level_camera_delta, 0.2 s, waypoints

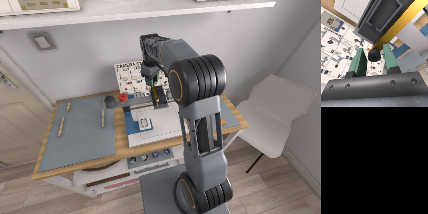R -42 444 544, 0 100 -1, -51 -1 -86, 36. Base. Head -15 50. Camera 737, 0 77 64, 100 0 0

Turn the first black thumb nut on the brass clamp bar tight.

R500499500500445501500 B500500500 E500500
